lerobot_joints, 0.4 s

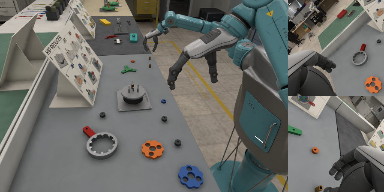R joints 99 98 -71 88 78 -67 21, 465 -659 924, 0 0 -100, 87 -50 0, 26, tips 15 26 124, 24 67 126, 7 67 125. L joints 127 20 -58 91 74 -116 63, 533 93 1150, 0 0 -100, -100 0 0, 96, tips 15 12 123, 21 -106 124, 4 -106 125. Torso joints 156. Base. Camera 750 490 1409, -18 -79 -58, -98 19 3
{"right_j1.pos": 98.5, "right_j2.pos": 98.3, "right_j3.pos": -71.2, "right_j4.pos": 87.8, "right_j5.pos": 77.7, "right_j6.pos": -66.5, "right_j7.pos": 21.3, "right_grip.pos": 27, "right_thumb_x.pos": 15.4, "right_thumb_y.pos": 26.4, "right_thumb_z.pos": 124.3, "right_index_x.pos": 24.0, "right_index_y.pos": 67.4, "right_index_z.pos": 125.6, "right_middle_x.pos": 6.5, "right_middle_y.pos": 67.5, "right_middle_z.pos": 125.5, "left_j1.pos": 127.0, "left_j2.pos": 20.2, "left_j3.pos": -58.1, "left_j4.pos": 91.0, "left_j5.pos": 74.0, "left_j6.pos": -115.7, "left_j7.pos": 63.0, "left_grip.pos": 100, "left_thumb_x.pos": 15.2, "left_thumb_y.pos": 12.0, "left_thumb_z.pos": 123.1, "left_index_x.pos": 21.2, "left_index_y.pos": -105.7, "left_index_z.pos": 124.2, "left_middle_x.pos": 4.1, "left_middle_y.pos": -106.2, "left_middle_z.pos": 125.3, "t1.pos": 156.2, "forward.pos": 0.0, "left.pos": 0.0, "turn_left.pos": 0.0}

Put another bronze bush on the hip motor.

{"right_j1.pos": 97.1, "right_j2.pos": 99.0, "right_j3.pos": -72.8, "right_j4.pos": 88.2, "right_j5.pos": 77.9, "right_j6.pos": -63.5, "right_j7.pos": 21.7, "right_grip.pos": 27, "right_thumb_x.pos": 15.5, "right_thumb_y.pos": 26.2, "right_thumb_z.pos": 124.4, "right_index_x.pos": 23.9, "right_index_y.pos": 67.6, "right_index_z.pos": 125.6, "right_middle_x.pos": 6.5, "right_middle_y.pos": 67.5, "right_middle_z.pos": 125.4, "left_j1.pos": 127.0, "left_j2.pos": 20.2, "left_j3.pos": -58.1, "left_j4.pos": 91.0, "left_j5.pos": 74.0, "left_j6.pos": -115.7, "left_j7.pos": 63.0, "left_grip.pos": 100, "left_thumb_x.pos": 15.2, "left_thumb_y.pos": 12.0, "left_thumb_z.pos": 123.1, "left_index_x.pos": 21.2, "left_index_y.pos": -105.7, "left_index_z.pos": 124.2, "left_middle_x.pos": 4.1, "left_middle_y.pos": -106.2, "left_middle_z.pos": 125.3, "t1.pos": 156.1, "forward.pos": 0.0, "left.pos": 0.0, "turn_left.pos": 0.0}
